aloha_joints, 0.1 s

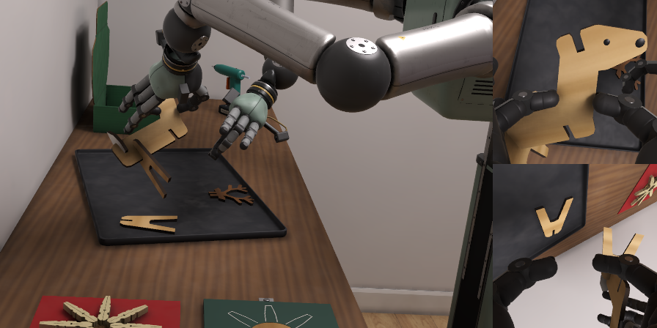R joints 96 37 -119 127 -19 -38 63, 517 14 137, 55 54 -64, -20 83 52, 31, tips 0 -25 129, 23 102 130, 0 23 131, -23 100 132. L joints 76 36 -63 88 -73 9 159, 614 48 225, 11 -65 -75, -95 -29 11, 29, tips 0 25 130, 23 -79 145, 0 -22 131, -23 -79 145. Torso joints 727. Base. Camera 598 1364 554, -10 -95 -30, -99 8 8
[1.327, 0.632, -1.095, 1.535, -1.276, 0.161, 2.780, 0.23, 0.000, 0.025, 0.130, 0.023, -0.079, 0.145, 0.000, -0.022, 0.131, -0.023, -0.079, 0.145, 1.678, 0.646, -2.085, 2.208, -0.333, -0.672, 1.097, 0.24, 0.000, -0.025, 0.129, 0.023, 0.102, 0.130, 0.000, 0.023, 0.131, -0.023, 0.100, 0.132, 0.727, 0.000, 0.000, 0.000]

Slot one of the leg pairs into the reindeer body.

[1.311, 0.689, -1.074, 1.556, -1.273, 0.151, 2.800, 0.12, 0.000, 0.014, 0.124, 0.023, -0.078, 0.145, 0.000, -0.004, 0.121, -0.023, -0.079, 0.145, 1.770, 0.571, -2.049, 2.160, -0.601, -0.497, 1.312, 0.25, 0.000, -0.025, 0.129, 0.023, 0.102, 0.129, 0.000, 0.024, 0.131, -0.023, 0.104, 0.128, 0.726, 0.000, 0.000, 0.000]
